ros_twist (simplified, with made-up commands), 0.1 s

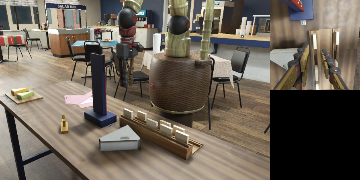R 463 285 234, -1 -1 -100, -91 -42 1, 26. Base. Camera 760 1163 511, -34 -88 -32, -94 35 1

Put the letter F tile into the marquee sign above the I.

twist: {linear: {x: -0.015, y: 0.014, z: -0.199}, angular: {x: 0.00, y: 0.00, z: 0.00}}
gripper: {position: 0.026}
cmd_vel: {linear: {x: 0.000, y: 0.000}, angular: {z: 0.00}}
